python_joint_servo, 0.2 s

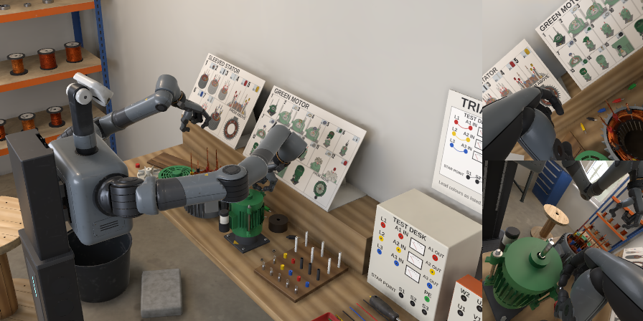R joints 84 44 -72 64 130 -85 -82, 619 -99 183, 0 0 -100, -46 89 0, 0, tips 17 34 107, 25 55 109, 6 44 72, -13 40 64. L joints 34 62 -12 128 53 -100 52, 547 260 289, -1 0 -100, -99 -11 1, 28, tips 17 -16 108, 27 -78 109, 6 -44 75, -13 -40 66. Torso joints 610. Base. Camera -402 -1595 1292, 46 74 -48, 85 -53 0
right.servo_j([1.474, 0.776, -1.265, 1.120, 2.263, -1.489, -1.432])
right.gripper.move(0.000)
right.move_thumb(0.017, 0.034, 0.107)
right.move_index(0.025, 0.055, 0.109)
right.move_middle(0.006, 0.044, 0.072)
right.move_ring(-0.013, 0.040, 0.064)
left.servo_j([0.600, 1.075, -0.214, 2.228, 0.924, -1.752, 0.907])
left.gripper.move(0.028)
left.move_thumb(0.017, -0.016, 0.108)
left.move_index(0.027, -0.078, 0.109)
left.move_middle(0.006, -0.044, 0.075)
left.move_ring(-0.013, -0.040, 0.066)
torso.move(0.610)
base.move(0.000, 0.000, 0.000)

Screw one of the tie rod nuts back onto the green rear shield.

right.servo_j([1.487, 0.968, -1.357, 1.406, 2.245, -1.133, -1.023])
right.move_thumb(0.018, 0.040, 0.106)
right.move_index(0.024, 0.050, 0.106)
right.move_middle(0.006, 0.044, 0.070)
right.move_ring(-0.013, 0.040, 0.062)
left.servo_j([0.602, 1.075, -0.213, 2.227, 0.926, -1.753, 0.906])
left.gripper.move(0.029)
left.move_middle(0.006, -0.044, 0.074)
left.move_ring(-0.013, -0.041, 0.066)
torso.move(0.609)
